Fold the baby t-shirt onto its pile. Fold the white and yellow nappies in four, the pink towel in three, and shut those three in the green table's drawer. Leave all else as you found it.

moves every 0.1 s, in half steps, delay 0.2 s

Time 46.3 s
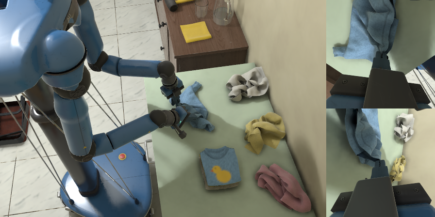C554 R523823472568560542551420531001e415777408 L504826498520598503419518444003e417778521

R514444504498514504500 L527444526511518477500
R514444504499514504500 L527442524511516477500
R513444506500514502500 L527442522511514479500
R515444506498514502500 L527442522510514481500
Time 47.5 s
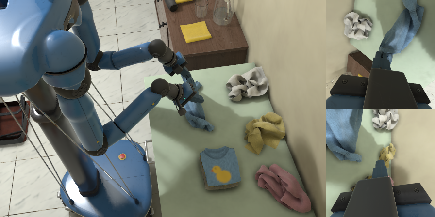C554 R530795474573564523562424519000e426778414 L518796510556583507421555473003e413778522

hold
hold
hold
hold
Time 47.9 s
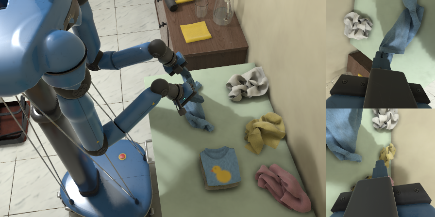C554 R530795474573565523562424519000e426778414 L518796510556583507421555473003e413778522

hold
hold
hold
hold
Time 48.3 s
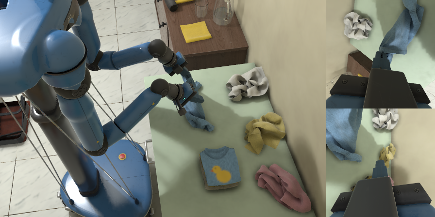C554 R530795474573565523562424519000e426778414 L518796510556583508421555473003e413778522

hold
hold
hold
hold
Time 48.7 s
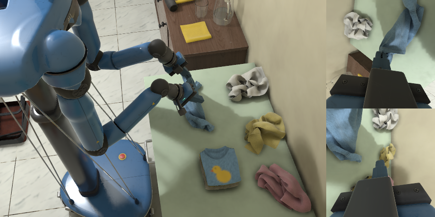C554 R530795474573565523562424519000e426778414 L518796510556583507421555473003e413778522

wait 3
R493496491500498500512 L508476501502504496500
R488494482500494500526 L518454502505506491500
R485494476500492500500 L522442503507506489500
R485494474498494500534 L524438501507506489500
R485492476498494500500 L526436501507506489500
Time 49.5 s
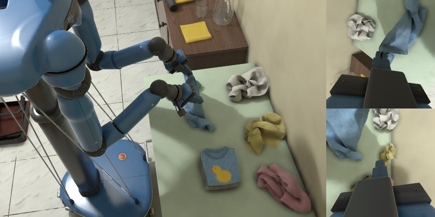C554 R529794473572565524561424521006e424778413 L520791510559581508423558475003e415778522

R485492478500494500515 L526436503506506489500
R486492480502494500500 L524434503506506487500
R488490484502496498507 L522434503506506487500
R489490489 L520432503506504485500
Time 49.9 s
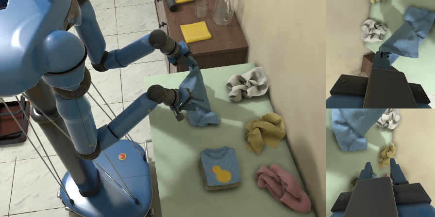C554 R526793467571565528560424524050e419778410 L525778511565575509427566482003e422778520

R491490489500500500505 L520430503506502485500
R495488491500500498500 L520428503506502485500
R495486493500500498505 L520428503504502482500
R495488493500500498500 L518428502504502482500
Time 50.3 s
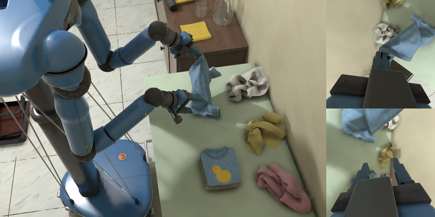C554 R523790464571564530559423524062e415777408 L530761511574566510435575488003e431776518

R495488493501500496503 L516432502506502485500
R497488496 L514440502506502487500
R497490496 L512450502504502488500
L508470501
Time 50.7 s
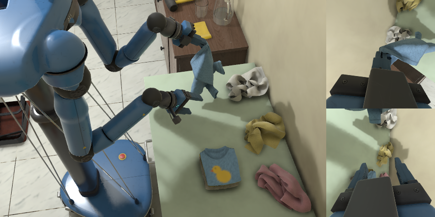C554 R522788463572562530557422524070e414777407 L534747512581558511443582491003e437775517

R500498500
L500500502500500498500
hold
hold
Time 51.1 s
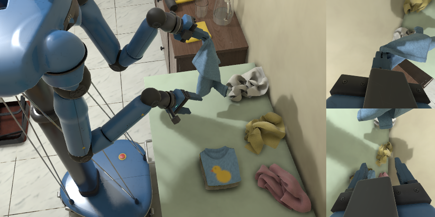C554 R522787462573562530557422524070e414777407 L536740512584553511447585493003e441774516

hold
hold
hold
hold
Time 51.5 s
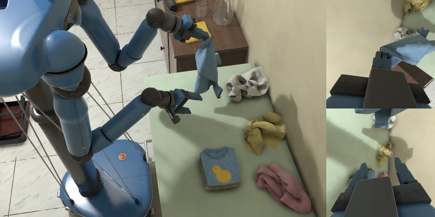C554 R522787462573562530557422524070e414777407 L535740512584553511448585493003e440774516

hold
hold
hold
hold
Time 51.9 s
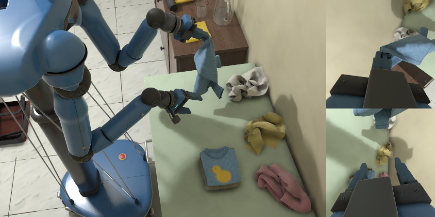C554 R522787462573562530557422524070e414777407 L535741512584553511448585493003e440774516

hold
hold
hold
hold
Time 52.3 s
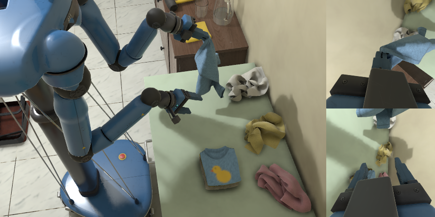C554 R522787462573562530557422524070e414777407 L535741512584553511448585493003e440774516

hold
hold
hold
hold
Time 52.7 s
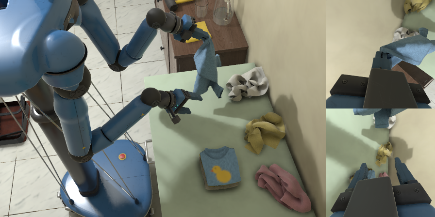C554 R522787462573562530557422524070e414777407 L535741512584553511448585493003e440774516

hold
hold
hold
hold
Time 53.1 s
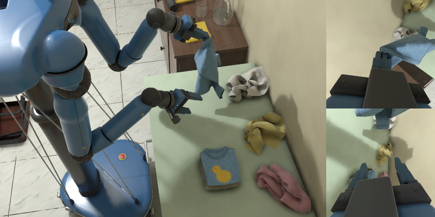C554 R522787462573562530557422524070e414777407 L535741512584553511448585493003e440774516

hold
hold
hold
hold
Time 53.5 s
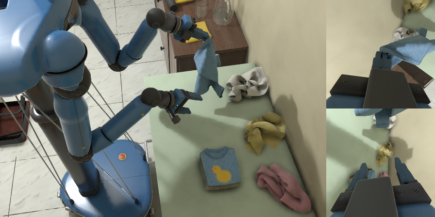C554 R522787462573562530557422524070e414777407 L535741512584553511448585493003e440774516

hold
hold
hold
hold
